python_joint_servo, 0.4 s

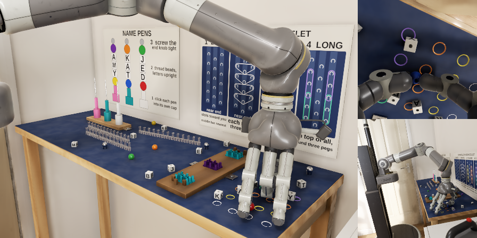R joints 14 75 -64 82 44 79 57, 449 -499 14, -5 -1 -100, -97 -22 5, 8, tips 0 -19 157, 30 112 167, 0 12 159, -30 112 167. Torso joints 761. Base. Camera -156 -706 336, 78 57 -26, 59 -81 0
arm.servo_j([0.253, 1.310, -1.115, 1.426, 0.775, 1.382, 0.997])
arm.gripper.move(0.008)
arm.move_thumb(0.000, -0.019, 0.157)
arm.move_index(0.030, 0.112, 0.167)
arm.move_middle(0.000, 0.012, 0.159)
arm.move_ring(-0.030, 0.112, 0.167)
torso.move(0.761)
base.move(0.000, 0.000, 0.000)

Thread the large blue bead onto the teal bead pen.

arm.servo_j([0.055, 1.203, -1.159, 1.591, 0.737, 1.386, 1.030])
arm.gripper.move(0.000)
arm.move_thumb(0.000, -0.016, 0.156)
arm.move_index(0.030, 0.101, 0.174)
arm.move_middle(0.000, 0.009, 0.158)
arm.move_ring(-0.030, 0.100, 0.174)
